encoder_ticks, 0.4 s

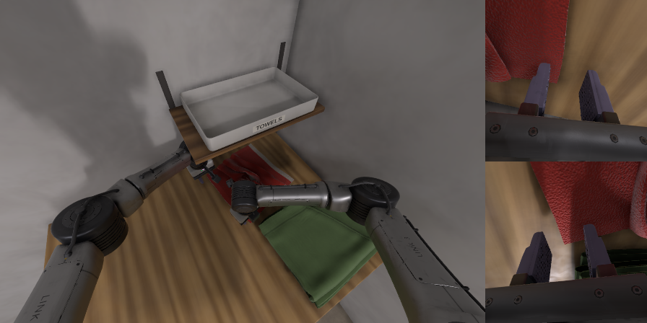R joints 66 26 -88 106 63 -91 47, 457 -73 40, 6 -8 -100, 53 -84 10, 40. L joints 76 10 -95 52 85 -72 67, 659 67 32, 3 -7 -100, -42 91 -8, 37. Torso joints 283. Base. Camera 233 -14 664, 59 -11 -80, -19 -98 0
2802,2348,1041,3249,2766,1013,2586,40,2913,2167,969,2640,3019,1231,2812,37,283,0,0,2048

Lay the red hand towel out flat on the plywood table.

2786,2357,1045,3227,2768,1041,2559,40,2905,2114,973,2564,3015,1228,2797,37,283,0,0,2048
